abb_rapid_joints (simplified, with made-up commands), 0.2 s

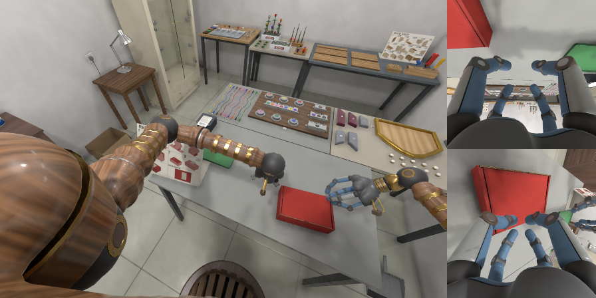R joints 69 63 -97 84 104 -79 -40, 624 -322 159, -14 63 -77, 65 64 40, 29, tips 0 -24 179, 24 0 179, 0 25 179, -24 0 179. L joints 29 68 -107 115 33 -87 49, 637 -4 191, 50 1 -87, -63 70 -35, 66, tips 0 43 179, 43 0 178, 0 -43 179, -43 0 179. Torso joints 512. Base. Camera 112 28 932, 60 23 -77, 36 -93 0
T_ROB_R: MoveAbsJ [68.6,62.7,-96.6,83.8,103.7,-79.3,-39.8], v10, fine, tool0;
T_ROB_R: g_MoveTo 29.4;
T_ROB_R: Set_thumb [0.0,-24.4,178.6];
T_ROB_R: Set_index [24.5,-0.2,178.8];
T_ROB_R: Set_middle [0.1,24.6,178.8];
T_ROB_R: Set_ring [-24.5,-0.3,178.6];
T_ROB_L: MoveAbsJ [28.7,67.9,-106.6,115.3,32.6,-87.3,49.0], v10, fine, tool0;
T_ROB_L: g_MoveTo 65.5;
T_ROB_L: Set_thumb [0.0,42.6,178.9];
T_ROB_L: Set_index [42.7,0.1,178.4];
T_ROB_L: Set_middle [0.0,-42.5,178.9];
T_ROB_L: Set_ring [-42.5,0.3,179.0];
Set_torso [511.7];
Set_base [0.0,0.0,0.0];

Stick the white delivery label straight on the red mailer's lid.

T_ROB_R: MoveAbsJ [68.8,62.7,-96.6,84.0,103.7,-79.3,-39.9], v50, fine, tool0;
T_ROB_R: Set_thumb [0.0,-24.5,178.6];
T_ROB_R: Set_index [24.2,0.0,178.5];
T_ROB_R: Set_middle [0.2,24.4,178.5];
T_ROB_R: Set_ring [-24.7,-0.1,178.4];
T_ROB_L: MoveAbsJ [28.7,67.9,-106.6,115.5,32.5,-87.5,49.1], v150, fine, tool0;
T_ROB_L: g_MoveTo 65.4;
T_ROB_L: Set_thumb [0.0,42.3,179.0];
T_ROB_L: Set_index [43.1,0.0,178.5];
T_ROB_L: Set_middle [0.0,-42.4,179.0];
T_ROB_L: Set_ring [-42.8,0.3,178.9];
Set_base [21.8,25.9,-2.2];
